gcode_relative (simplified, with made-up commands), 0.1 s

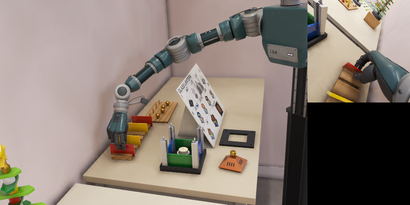R 664 -319 60, 0 0 -100, 71 71 0, 14, tips 15 32 124, 24 61 126, 6 61 126, -10 40 66, -21 39 60. Base. Camera 1127 817 714, -45 -82 -36, -85 51 -9

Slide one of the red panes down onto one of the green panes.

G91 G1 X-0.3 Y-0.2 Z-0.3 A0.0 B0.0 C0.0 S14.4
